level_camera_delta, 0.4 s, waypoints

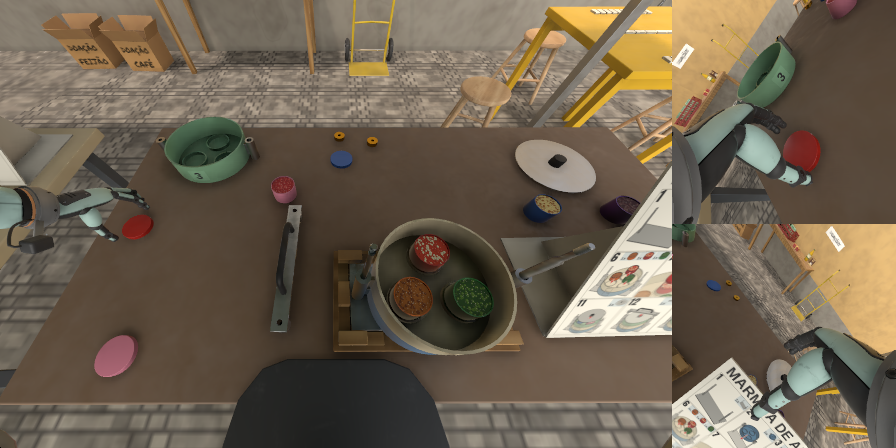R 410 98 181, 0 100 -1, -17 1 99, 81, tips 13 -10 103, 18 89 104, 3 90 105. L -440 405 246, 1 100 1, -34 1 -94, 70, tips 12 1 105, 18 -81 105, 3 -82 105. Base. Head 0 43. Camera 436, 0 86 51, 100 0 0

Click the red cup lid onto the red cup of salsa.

R500500500500499501500t500500500i500500500m500500500 L500522500500502500502t500502500i500499500m500500500 B501501500
